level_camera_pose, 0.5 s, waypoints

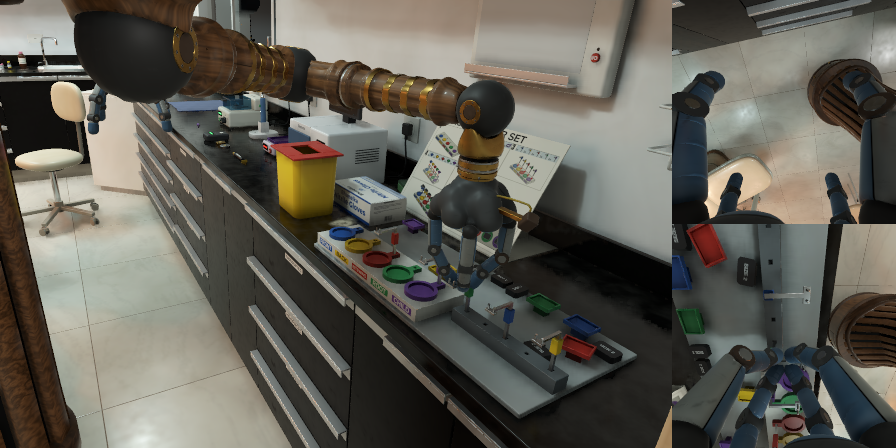R 231 395 724, 3 100 2, -96 3 28, 10, tips 0 -15 179, 15 -1 179, -1 15 180, -14 1 180. L -486 242 1184, 0 100 0, 90 0 -45, 195, tips 0 110 179, 110 0 179, 0 -110 179, -110 0 179. Base. Camera 506, 1 39 92, 100 -4 0
R558599431503600502404503528010t500500500i500500500m500500500r500500500 L379561546500600500590500455195t500500500i500500500m500500500r500500500 B500500500

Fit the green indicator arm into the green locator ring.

R558596431503600502404503528000t500511493i484502490m502484489r518498488
